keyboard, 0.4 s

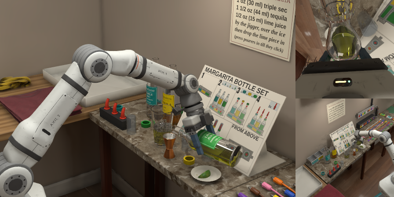R 202 769 1427, 33 90 -29, 65 0 76, 77. Base. Camera 865, 0 38 92, 100 0 0

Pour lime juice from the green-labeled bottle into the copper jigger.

> a2 r3 s1 k2 l2 x10
